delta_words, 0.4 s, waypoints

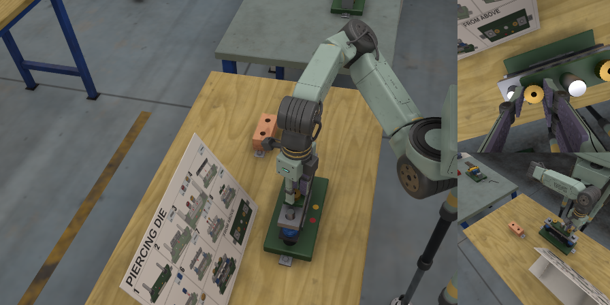R 83 870 672, -1 100 0, 60 0 80, 28. Base. Camera 1048, -6 73 68, 100 8 0

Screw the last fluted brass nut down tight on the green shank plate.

R left 2 cw 50 close 28 B500500500
